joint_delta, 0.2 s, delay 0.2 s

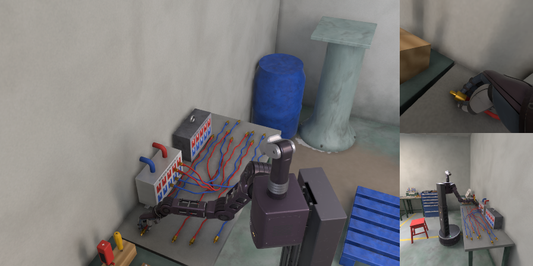R joints 17 14 12 70 15 -46 19, 558 -323 14, 21 23 -95, 85 -52 6, 12, tips 12 28 105, 20 53 106, 5 51 105, -8 34 52, -17 33 47. Torso joints 790. Base. Camera 368 852 1508, -6 -78 -62, -99 10 -3

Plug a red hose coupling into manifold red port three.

R476494504553491472512488t502522491i498487496m500490495r500500497l500500497 B500500500
